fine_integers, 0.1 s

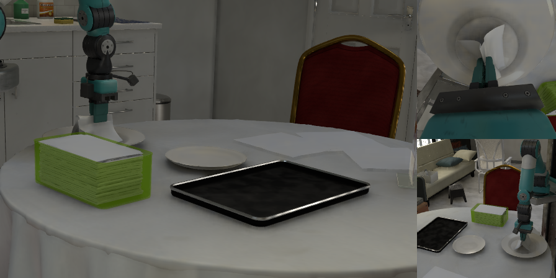R 471 132 825, 0 0 -100, 72 -70 0, 3. Camera 767 -1665 1193, 0 97 -22, 100 1 4
47107,13173,82455,28888,12248,-20,297

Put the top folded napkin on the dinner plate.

47105,13176,79397,28912,12380,56,468
